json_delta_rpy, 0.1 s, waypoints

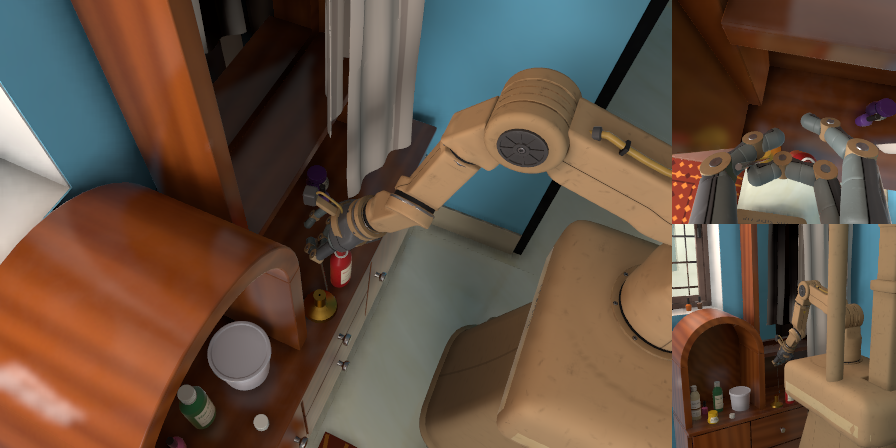R 517 11 617, 64 5 -77, 18 -98 8, 0, tips 0 -7 115, 10 21 123, -10 -18 88. Camera 293 399 1375, 22 -48 -85, -90 -43 0

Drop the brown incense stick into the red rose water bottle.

{"arm": {"position": {"x": -4.8, "y": -13.4, "z": 70.0}, "rotation": {"roll": 0.2, "pitch": 0.1, "yaw": -0.1}, "thumb": {"thumb_x": 0.0, "thumb_y": 1.2, "thumb_z": -0.3}, "index": {"index_x": 0.0, "index_y": 0.5, "index_z": 0.3}, "middle": {"middle_x": 0.0, "middle_y": 0.4, "middle_z": 1.2}}}
